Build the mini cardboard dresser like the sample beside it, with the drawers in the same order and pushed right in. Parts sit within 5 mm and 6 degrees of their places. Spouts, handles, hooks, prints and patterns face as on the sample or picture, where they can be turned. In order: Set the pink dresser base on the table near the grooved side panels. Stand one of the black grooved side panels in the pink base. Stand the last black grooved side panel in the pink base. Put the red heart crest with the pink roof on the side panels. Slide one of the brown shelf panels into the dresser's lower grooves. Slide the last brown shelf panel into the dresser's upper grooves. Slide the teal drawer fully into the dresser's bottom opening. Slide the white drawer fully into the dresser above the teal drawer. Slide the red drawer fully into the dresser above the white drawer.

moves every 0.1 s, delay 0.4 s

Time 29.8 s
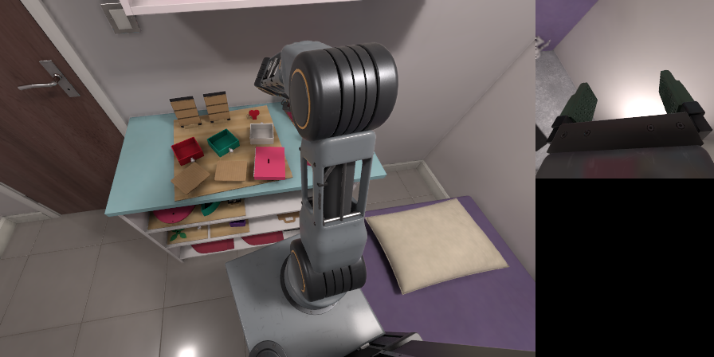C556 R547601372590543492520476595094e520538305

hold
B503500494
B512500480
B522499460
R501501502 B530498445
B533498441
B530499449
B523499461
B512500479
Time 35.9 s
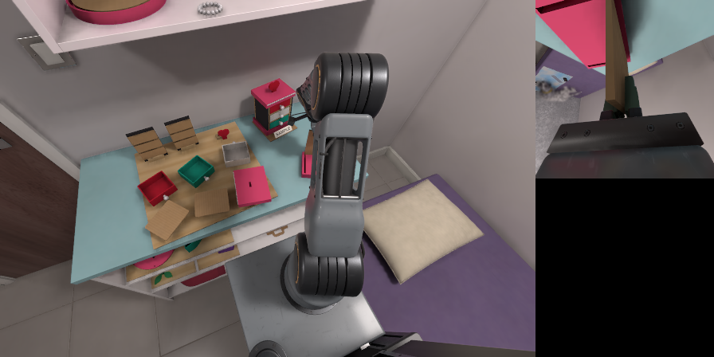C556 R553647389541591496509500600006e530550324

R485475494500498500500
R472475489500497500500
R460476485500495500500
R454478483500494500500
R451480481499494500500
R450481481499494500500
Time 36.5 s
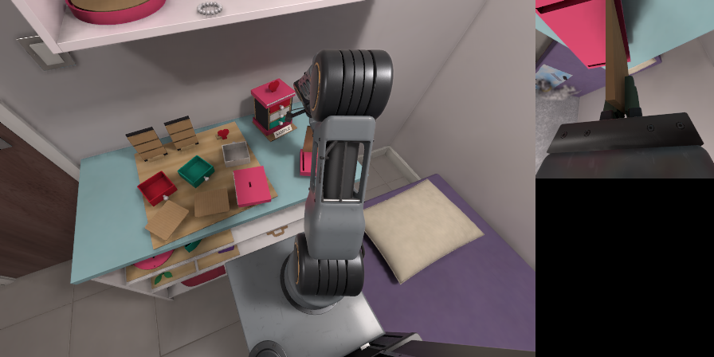C556 R546638387541591497507501600006e527545318

R449483481500493500500
R449484481500493500500
R448484482500493500500
R448485482500492500500
R447487482500492500500
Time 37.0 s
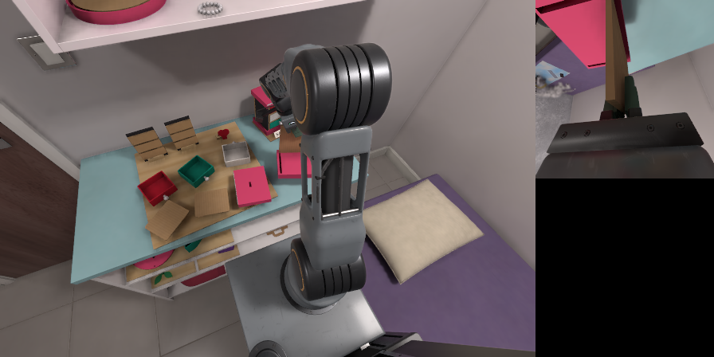C556 R519627376542591503494500600006e519539306

R447488482500492500500
R447489483499491500500
R447489484499490500500
R449490484500490500500
R453491486500490500500
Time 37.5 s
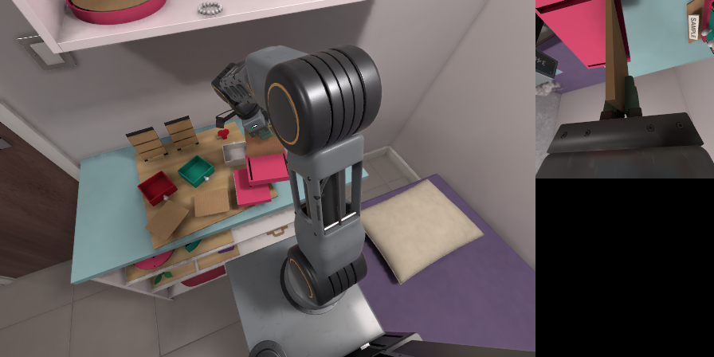C556 R491620366541591509479500598006e513537299

R466494490500492500500
R480497494
R492498498500498500500
hold
hold
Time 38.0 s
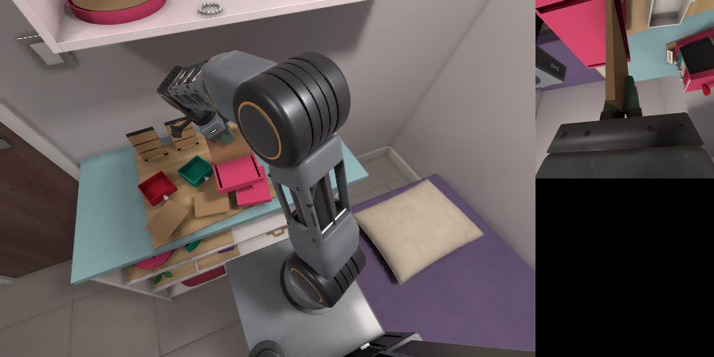C556 R469617359540591515464500593006e505538297

R501499500499500500500
hold
hold
hold
B499500497
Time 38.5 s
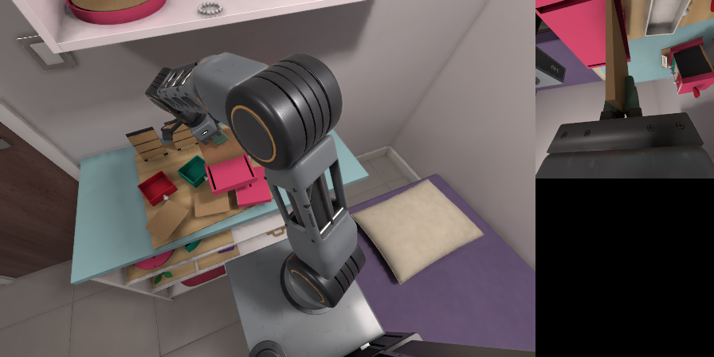C556 R468616359539591516463500593006e505539297

B498500491
B497500483
B495500476
B494500469
B492500463
B491500457
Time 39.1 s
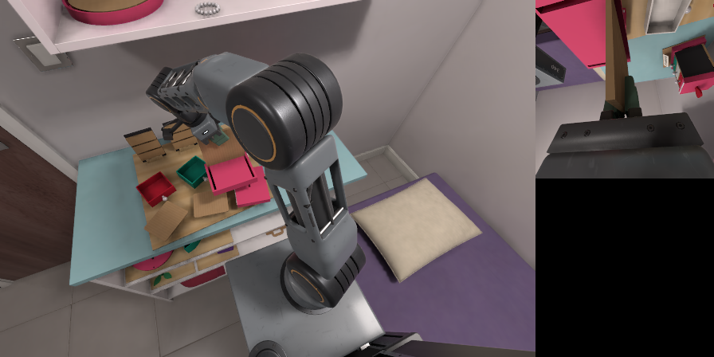C556 R468616359539591516463500593006e505539297

R501499500 B490500451
B489501445
B488501440
R501498500 B487501435
B486501432
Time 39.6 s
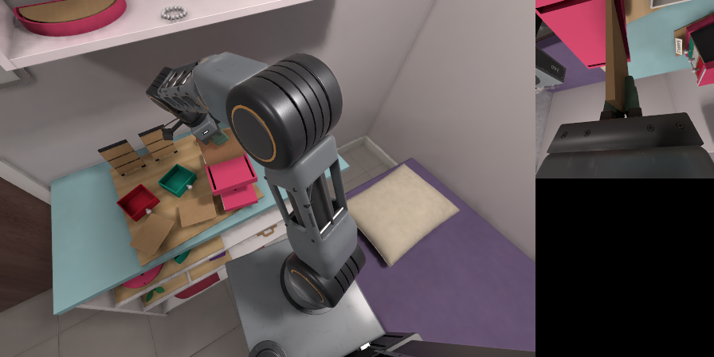C556 R468616359539591516463500593006e505539297

B485501427
B484501424
B483501421
B483501418
B483502415
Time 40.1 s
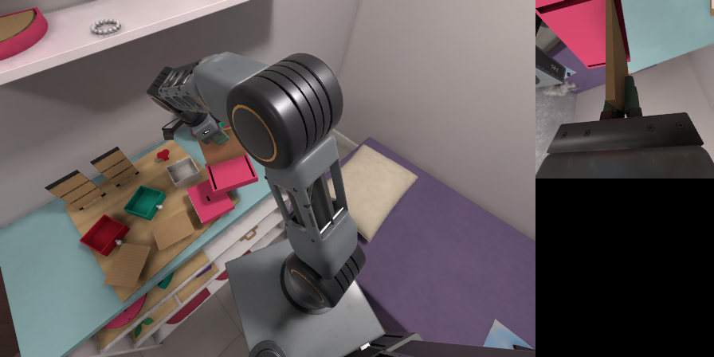C556 R468616359539591516463500593006e505539297

B483502413
B482502413
B482502415
B482502415
B483502415
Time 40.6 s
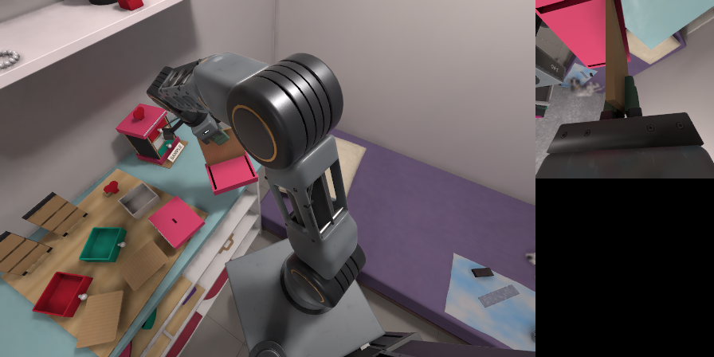C556 R468616359539591516463500593006e503539297

B483502416
B483502419
B484502422
B485502424
B485502427
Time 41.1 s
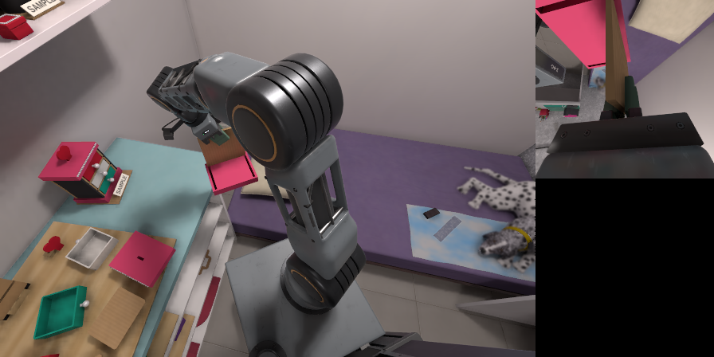C556 R468616359539591516463500593006e505539297

B486502431
B487502437
B489501442
B490501447
B490501452
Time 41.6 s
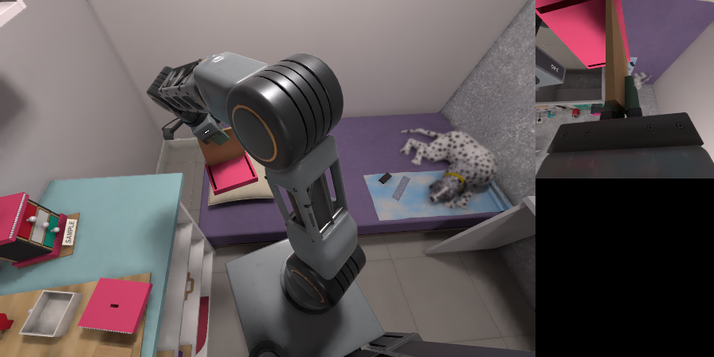C556 R468616359539591516463500593006e505539297

B491501456
B493501464
R499499499 B495501471
B496501476
B497501483
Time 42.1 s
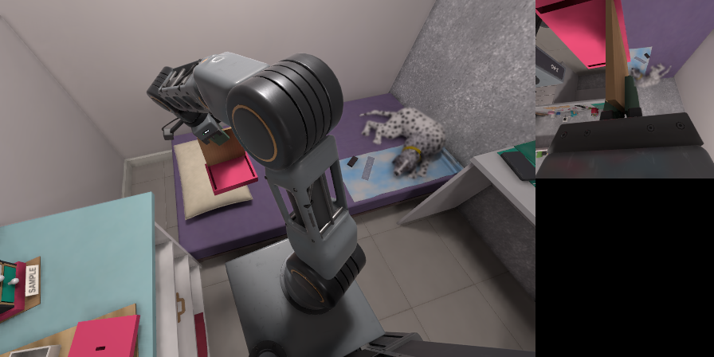C556 R468616359539591516463500593006e505539297

R499499500 B498501490
B498501496
B493501499
B484501500
B474501502
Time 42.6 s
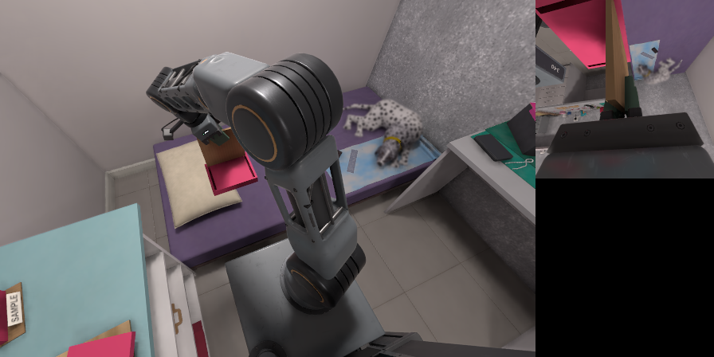C556 R468617359539591516463500593006e505539297

B466501507
B458500511
B450500512
B443499511
B438499510
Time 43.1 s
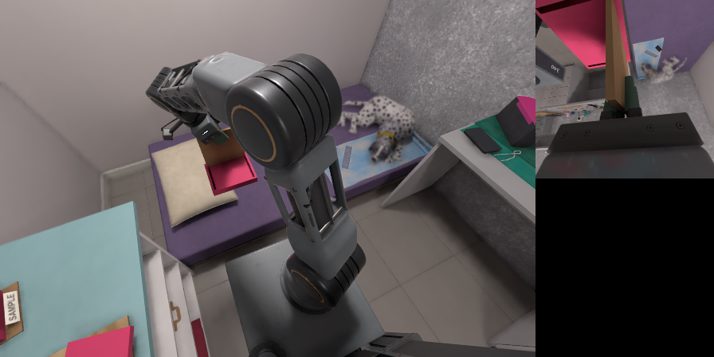C556 R468617359539591515463500593006e504539299

B434498509
B431498508
B429498507
B428498504
B429498503
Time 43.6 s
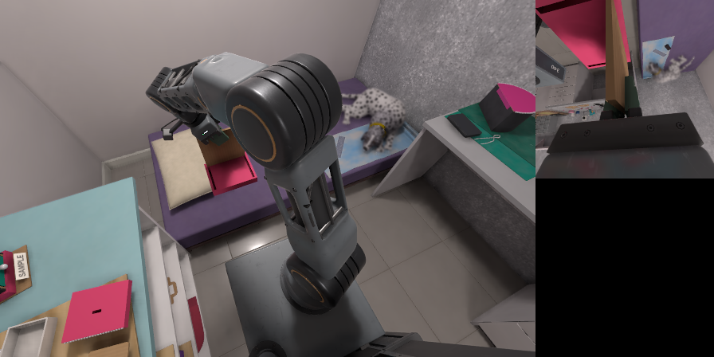C556 R468617359539591515463500593006e503539300

B431498502
B434498501
B437498500
B443498498
B449498497
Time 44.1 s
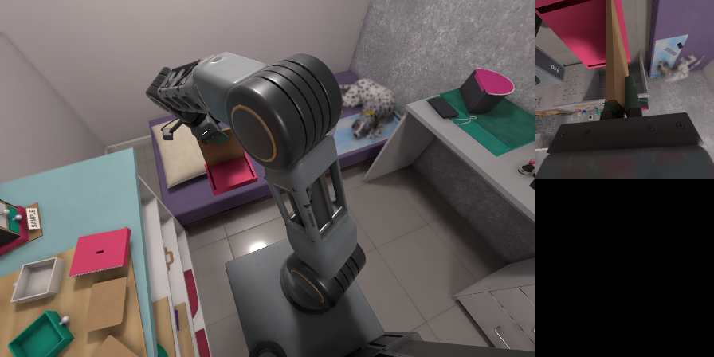C556 R468617359539591516463500593006e504539297

B457499496
B465499496
B474499497
B483499498
B492499498
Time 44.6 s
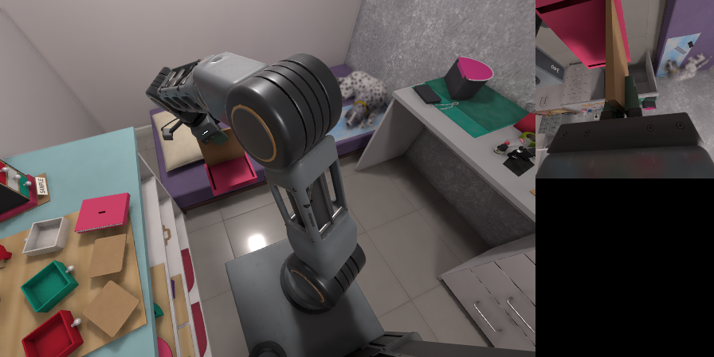C556 R468616359539591516463500593006e504539297

B498499502
B502499509
B505499518
B507499526
B509499534
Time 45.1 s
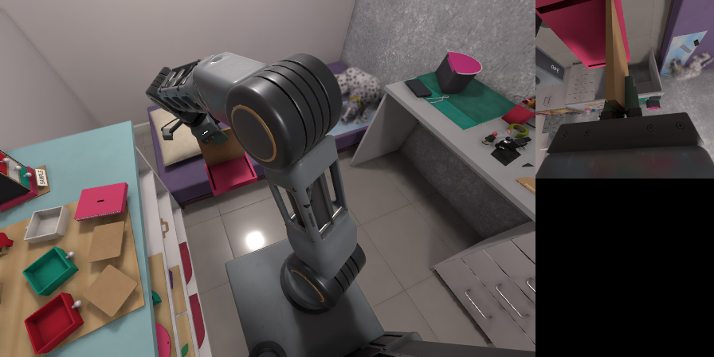C556 R468617359539591516463500593006e505539297

R499498499 B510499540
B512499546
B514499551
B516500558
B518500565
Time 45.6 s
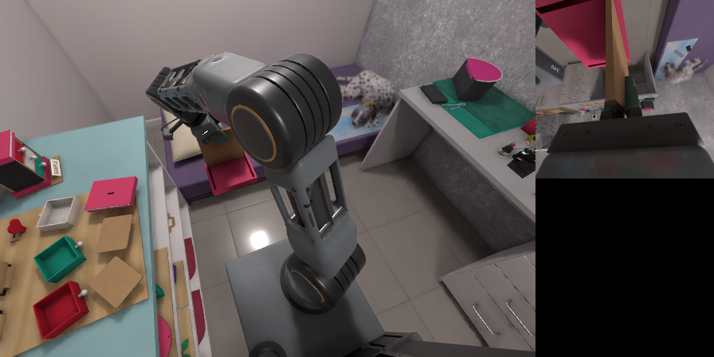C556 R468616359539591516463500593006e504539297

R500499499 B519500571
R499499499 B520501576
B522501582
B523501586
B524501589
